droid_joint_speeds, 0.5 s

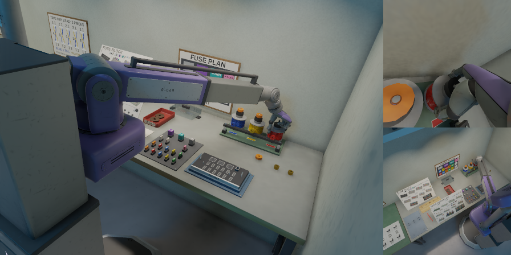R joints 30 80 258 -11 -45 19, 771 -420 74, -1 2 -100, 73 -69 -2, 67, tips 15 8 123, 24 92 122, 7 87 123, -8 29 64, -17 31 57. Torso joints 689. Base. Camera -396 -541 656, 77 40 -49, 50 -86 10

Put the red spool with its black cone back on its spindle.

[0.00, 0.00, 0.000, 0.00, 0.00, 0.00, 0.26, -0.008, -0.102, 0.036, 0.003, 0.044, -0.002, 0.002, 0.063, 0.017, 0.001, -0.001, 0.002, 0.000, 0.000, 0.000, 0.000, 0.000, 0.000, 0.000]
